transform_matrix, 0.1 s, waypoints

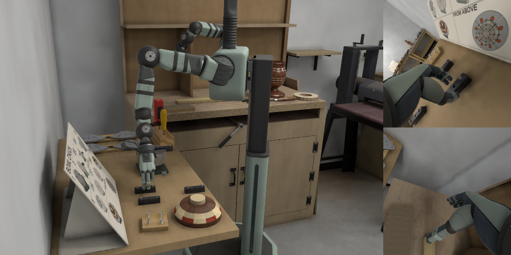R 416 -343 326, 0 -2 -100, 99 -17 1, 81, tips 13 -10 103, 18 89 104, 3 90 105, -11 90 102. L 297 535 31, -2 0 -100, 39 -92 -1, 29, tips 13 -19 105, 20 -60 105, 5 -60 106, -8 -34 55. Base. Camera -97 1672 654, 18 -93 -32, -98 -19 1
right matrix: 0.167 0.986 0.004 0.416 0.986 -0.167 -0.015 -0.343 -0.014 0.007 -1.000 0.326; gripper: 0.081; thumb: 0.013 -0.010 0.103; index: 0.018 0.089 0.104; middle: 0.003 0.090 0.105; ring: -0.011 0.090 0.102
left matrix: 0.920 0.391 -0.017 0.297 0.391 -0.920 0.005 0.535 -0.014 -0.011 -1.000 0.031; gripper: 0.029; thumb: 0.013 -0.019 0.105; index: 0.020 -0.060 0.105; middle: 0.005 -0.060 0.106; ring: -0.008 -0.034 0.055
base: 0.000 0.000 0.000

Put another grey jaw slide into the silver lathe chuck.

right matrix: 0.164 0.986 0.006 0.416 0.986 -0.164 -0.013 -0.343 -0.011 0.008 -1.000 0.326
left matrix: 0.920 0.391 -0.015 0.297 0.391 -0.920 0.005 0.535 -0.012 -0.010 -1.000 0.020; gripper: 0.028; thumb: 0.012 -0.019 0.105
base: 0.000 0.001 0.000
